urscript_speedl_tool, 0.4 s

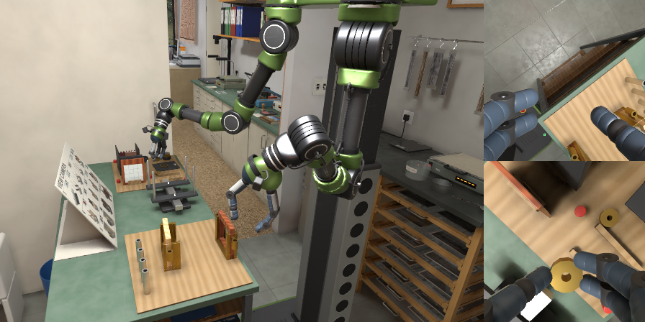R -374 597 1473, -15 99 5, 29 0 96, 20, tips 0 -19 145, 12 17 146, -12 20 147. L 31 421 676, -24 97 -10, -93 -20 31, 46, tips 0 32 145, 12 -31 147, -12 -31 147. Base. Camera 1605, 2 38 93, 100 -4 0

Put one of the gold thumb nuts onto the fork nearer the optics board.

speedl(in_tool([-0.041, -0.035, -0.006, 0.02, 0.00, -0.16]), a=5) # right
rq_move(244) # right
set_thumb([0.000, 0.000, 0.000]) # right
set_index([0.000, 0.000, 0.000]) # right
set_middle([0.000, 0.000, 0.000]) # right
speedl(in_tool([0.000, 0.000, 0.000, 0.00, 0.00, 0.00]), a=5) # left
rq_move(161) # left
set_thumb([0.000, 0.000, 0.000]) # left
set_index([0.000, 0.000, 0.000]) # left
set_middle([0.000, 0.000, 0.000]) # left
set_base([0.000, 0.000, 0.000])
